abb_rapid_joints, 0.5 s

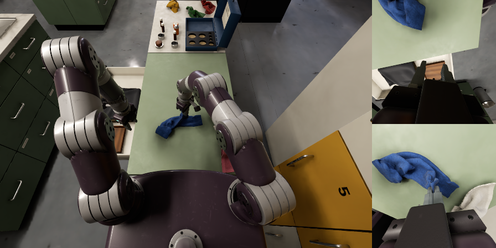R joints -22 70 10 59 0 41 -31, 541 4 228, 0 0 -100, 80 -60 0, 4. L joints 13 45 5 113 1 16 -128, 423 272 303, 1 0 -100, -91 41 -1, 40. Torso joints 838. Base. Head 0 60. Camera 11 2 1024, 50 0 -87, 0 -100 0
T_ROB_R: MoveAbsJ [-22.0,70.2,10.1,58.9,-0.4,40.6,-31.1], vmax, fine, tool0;
T_ROB_R: g_MoveTo 4.4;
T_ROB_L: MoveAbsJ [13.1,44.7,5.3,113.0,1.1,16.4,-128.2], vmax, fine, tool0;
T_ROB_L: g_MoveTo 40.1;
Set_torso [838.3];
Set_base [0.0,0.0,0.0];
Set_head [0.0,60.1];

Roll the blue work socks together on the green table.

T_ROB_R: MoveAbsJ [-21.5,69.7,10.7,59.3,-0.4,39.8,-10.5], vmax, fine, tool0;
T_ROB_R: g_MoveTo 0.0;
Set_base [-0.2,0.0,0.0];
